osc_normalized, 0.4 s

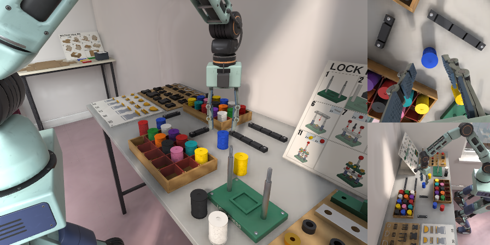R 556 72 869, -1 0 -100, 78 -63 0, 56. Base. Camera 168 -449 1184, 39 81 -43, 89 -46 -5

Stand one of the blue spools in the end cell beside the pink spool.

[0.006, -0.003, -0.031, 0.000, 0.000, 0.000, 0.18, 0.000, 0.000, 0.000]
